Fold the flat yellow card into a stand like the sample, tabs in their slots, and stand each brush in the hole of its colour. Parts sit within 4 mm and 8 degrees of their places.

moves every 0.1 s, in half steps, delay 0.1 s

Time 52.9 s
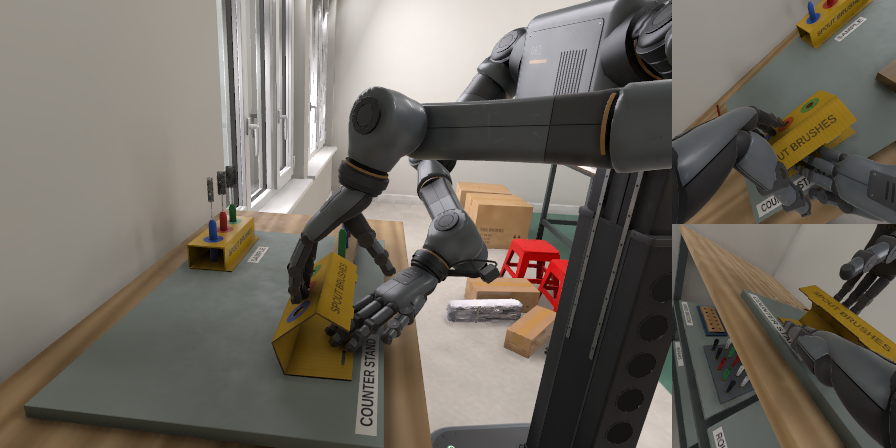C519 R526601393485597481416477451028t558603574i533642597m506653602r478644597e559541502 L506565385530595496595469490096t517513622i530387620m506390625r481385618e588502330

Rm499484515 L510510496
hold
hold
Rm499484515
hold
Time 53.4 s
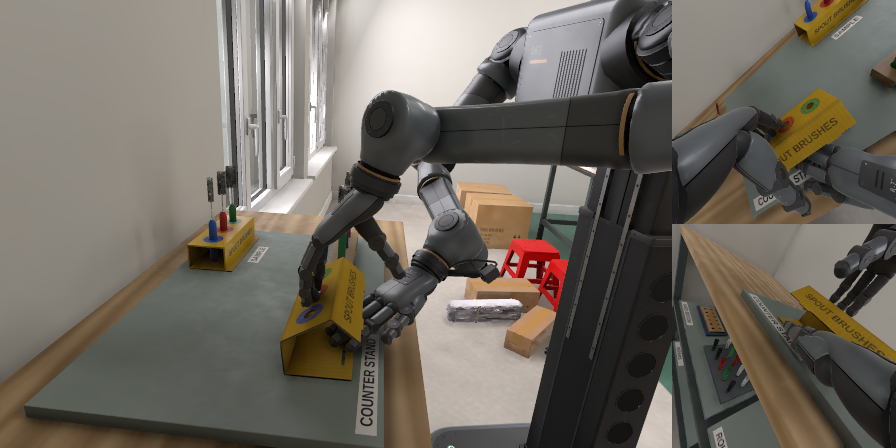C519 R526601393485597481416477451028t558603574i533642597m506653602r478644597e559541502 L508565385530595497595470490096t517513622i530390622m506391625r481385618e590501329

R500524503m499484514 L499508498500498500500
R500522503508496485500m499484514 L499510498
R501510504m499484514 L499510498500498500500
R503498503507496486500m499484514 L499510498501500502500
R513492500m499485513r501495506
R531490499m499486512 L502508499
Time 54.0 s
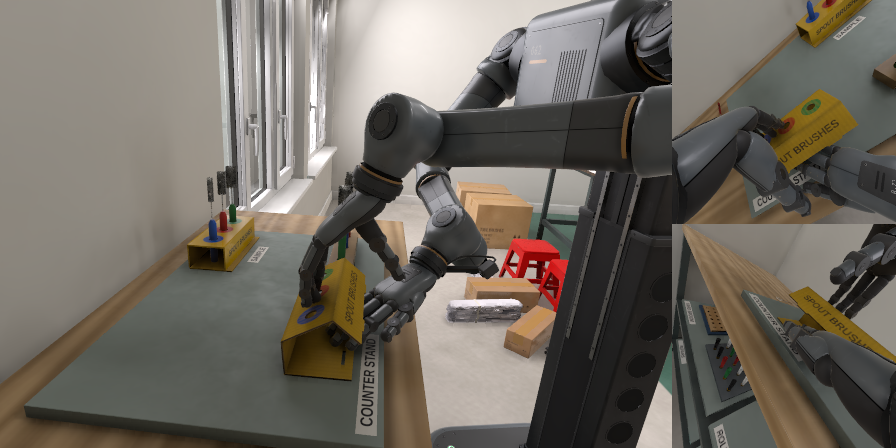C519 R526599394487598483416480449027t558603574i533642597m506650604r478642599e558540503 L508566385527596497596472491096t517513622i530390622m506393625r481385618e591501329

R559494502m499490509e505504503
R579500506m499492507r500503496e515510505 L504508499
R575498507m499496504r499505494e518514506 L506512498
R556492504m499499501e513510502 L509516498500498500500
R533488501m499501499 L511520498
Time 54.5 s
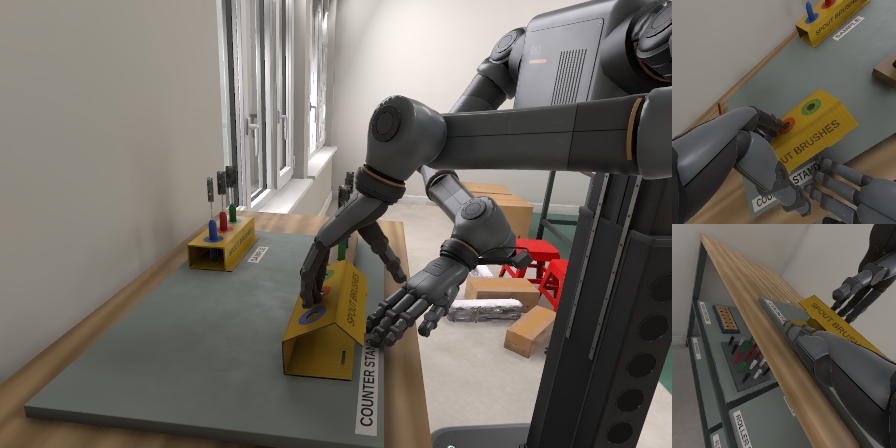C519 R541597394490598484416483449022t558603574i533642597m506642612r478641600e561542505 L509567385527596497596473491096t517513622i530390622m506393625r481385618e592501328

R513486500m500507494r500501499 L511522498500500500500
R503490500m500509492 L510524496501500502500
Rm500509491 L509522498
Rm500506494
Rm500503496
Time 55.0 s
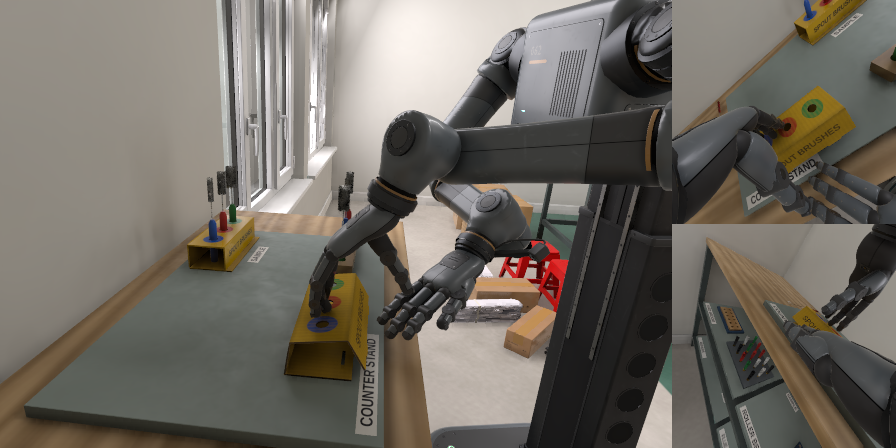C519 R546594395491598484416484448026t558603574i533642597m506650605r478644597e562543505 L512571385524597498597476491096t517513622i530390622m506396626r481385618e596502328

hold
hold
hold
R491506487 L494506500
R485512476 L492504499
